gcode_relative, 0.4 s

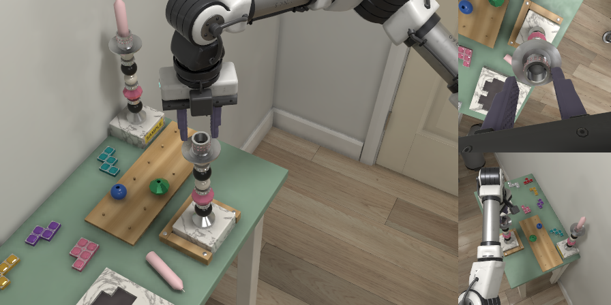R 743 204 294, 2 0 -100, -85 -53 -2, 38. Camera 447 782 977, 26 -61 -75, -92 -40 1

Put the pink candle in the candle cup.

G91 G1 X8.1 Y40.2 Z4.5 A-3.0 B-5.3 C5.0 S38.1
